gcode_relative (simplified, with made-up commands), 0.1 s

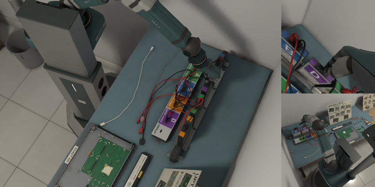R -10 -649 172, -2 10 -99, -8 -99 -10, 0, tips 12 49 122, 15 64 128, 7 45 63. Base. Camera -722 -698 1431, 39 22 -89, 35 -93 -7

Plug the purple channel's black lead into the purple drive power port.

G91 G1 X0.1 Y0.2 Z-0.5
